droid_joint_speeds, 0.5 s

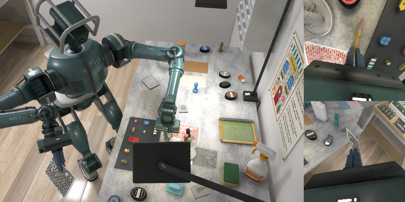R joints 129 69 -112 132 59 -84 -135, 471 -318 224, 73 -27 -63, 8 -88 47, 0. L joints 98 34 -108 88 -83 76 3, 514 170 19, 1 0 -100, -76 -65 -1, 6. Torso joints 270. Base. Camera 1053 -345 1086, -54 42 -73, 63 78 -2

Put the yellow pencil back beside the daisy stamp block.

[0.00, 0.00, 0.00, 0.00, 0.00, 0.00, 0.00, 1.00, 0.16, 0.42, -0.06, 0.23, 0.02, 0.08, -0.19, 0.96, -0.001, 0.000, 0.000, 0.000]
